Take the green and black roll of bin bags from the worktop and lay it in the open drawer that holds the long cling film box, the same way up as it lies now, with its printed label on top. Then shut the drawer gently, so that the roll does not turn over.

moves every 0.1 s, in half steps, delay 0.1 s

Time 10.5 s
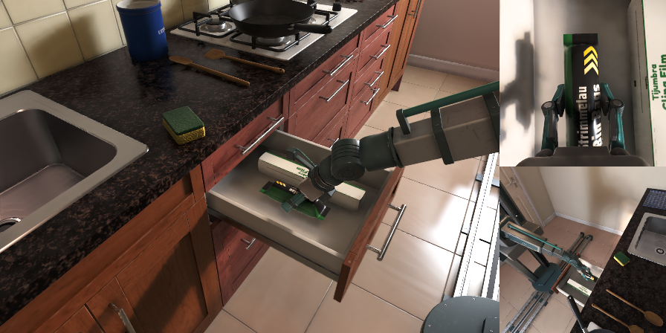C540 R525666408456584531557500582049e570603383

R498540499
R500520500
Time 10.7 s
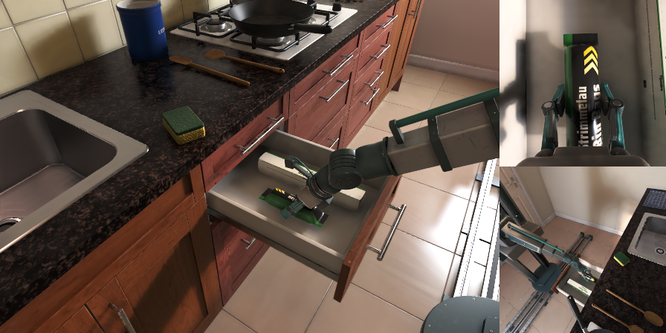C540 R525672408456584531557500582049e569609383

hold
hold
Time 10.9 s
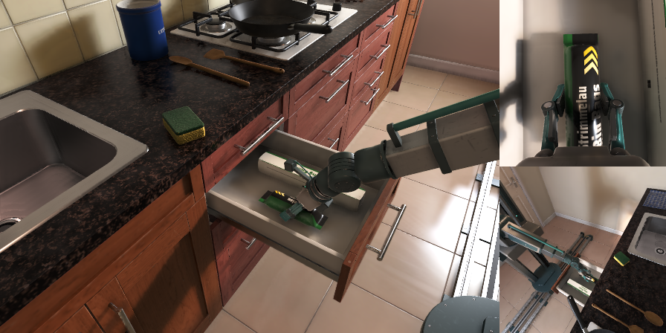C540 R524673408456584531557500582049e569611384

R500502500500500500527
hold
hold
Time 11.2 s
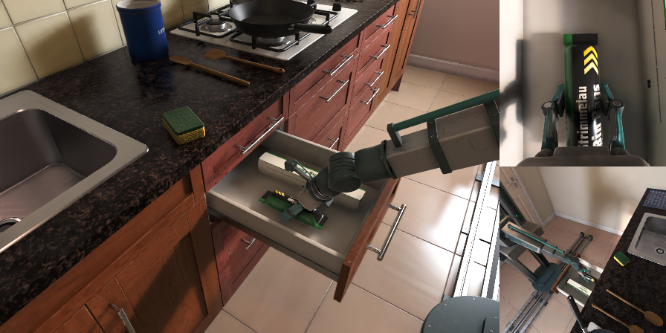C540 R525673408456584531557500582049e569611384

hold
hold
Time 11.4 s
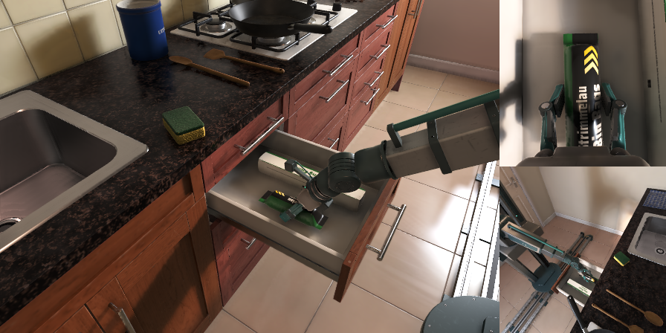C540 R525673408456584531557500582059e569611384

hold
R500496500
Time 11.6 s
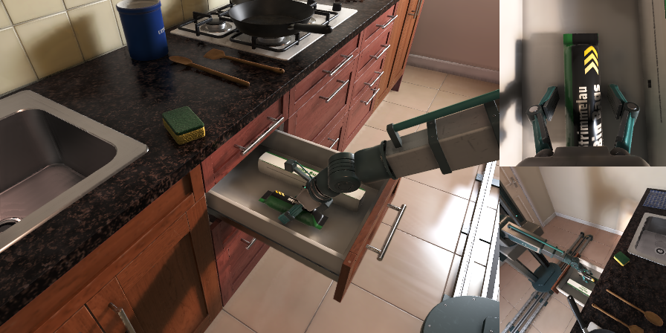C540 R524673408456584531557500582076e569611384

R503474497
R509446495
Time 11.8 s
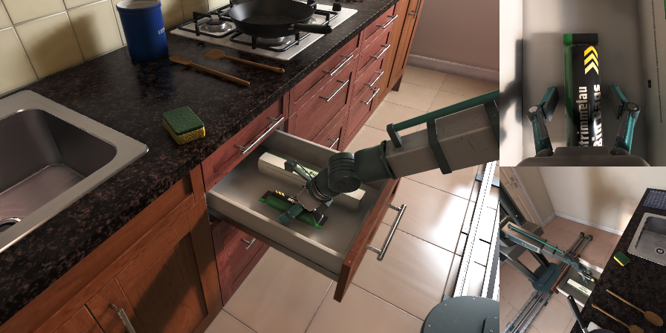C540 R524673408456584531557500582076e569610383

R515416489
R524398484
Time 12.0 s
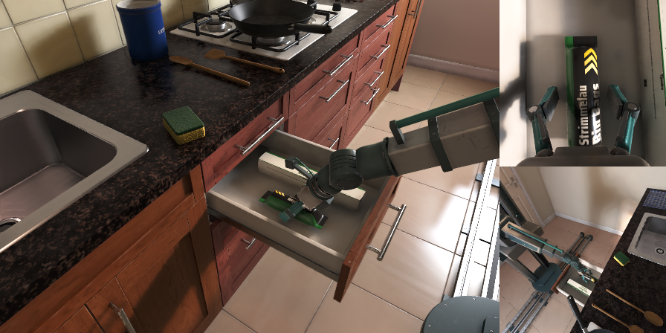C540 R525669408456584531557500582076e570608383

R531390478
R534392475
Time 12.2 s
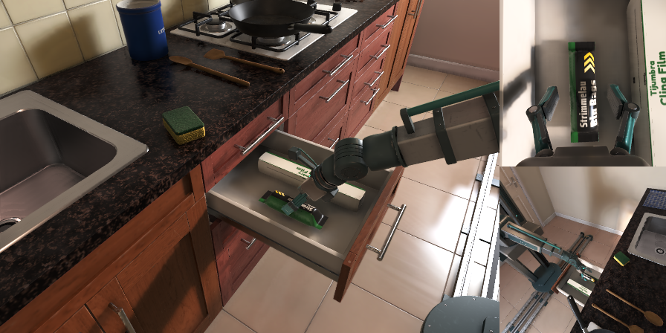C540 R527660406456584531557500582076e572600382

R533408477
R527430481
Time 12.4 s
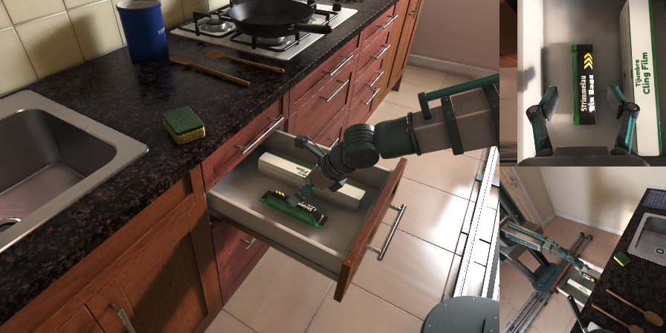C540 R531648403456584531557500582076e578587379

R517460490
R507484494
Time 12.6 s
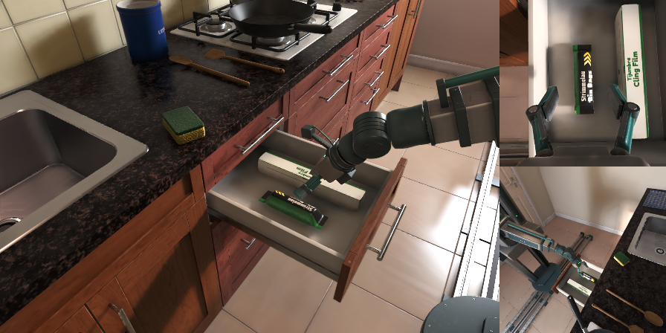C540 R533642402456584531557500582076e580583377

hold
hold
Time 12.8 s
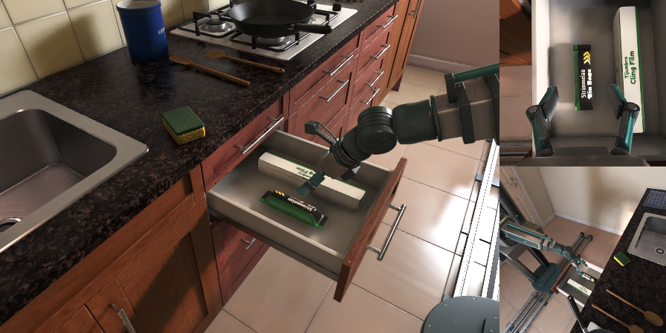C540 R534641402456584531557500582076e581583377

hold
B500497503
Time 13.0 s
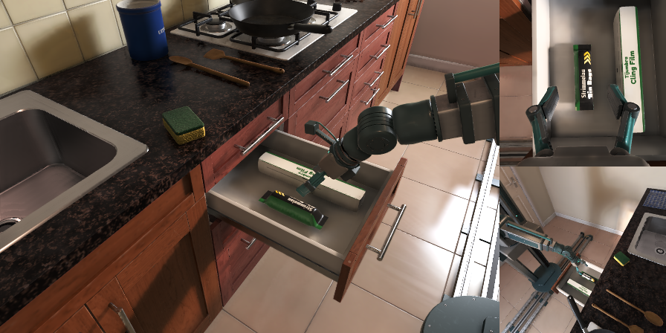C540 R534641401456584531557500582076e581583377

B500489511
B500477523
